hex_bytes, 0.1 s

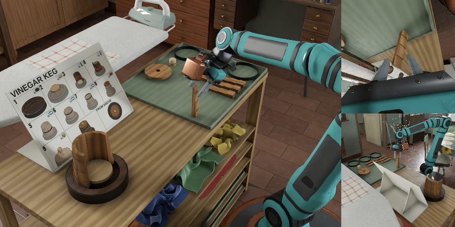R 97 808 1230, -50 86 -3, 50 26 -83, 48. Camera 938, 0 60 80, 100 0 0

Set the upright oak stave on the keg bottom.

7F97F58027218E16E58F8
